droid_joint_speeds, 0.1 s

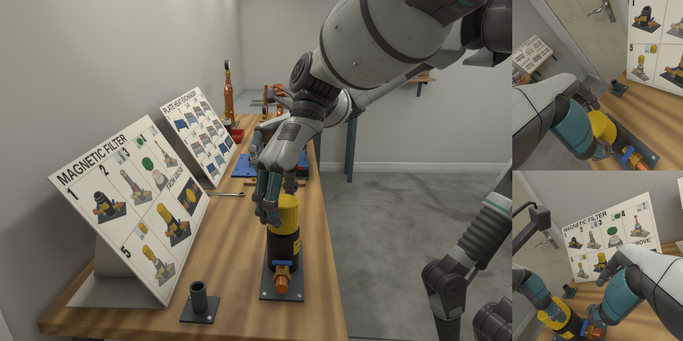R joints 47 51 -36 128 24 -50 103, 677 -109 174, 31 76 -57, 93 -37 0, 24, tips 21 27 153, 22 89 155, 9 54 92. L joints 131 20 -122 107 69 -84 134, 711 32 151, 0 -1 -100, -72 -69 1, 69, tips 22 -13 153, 30 -102 155, 6 -103 155. Torso joints 465. Base. Camera 900 555 457, -25 -89 -39, -96 28 -3

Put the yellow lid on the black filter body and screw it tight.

[-0.06, -0.01, -0.02, -0.03, -0.04, 0.04, 0.00, 0.80, 0.000, 0.000, 0.000, 0.000, 0.000, 0.000, 0.000, 0.000, 0.000, -0.22, -0.29, 0.11, -0.69, 0.96, -0.61, 1.25, 0.42, 0.000, 0.000, 0.000, 0.000, 0.000, 0.000, 0.000, 0.000, 0.000, 0.021, 0.000, 0.000, 0.00]
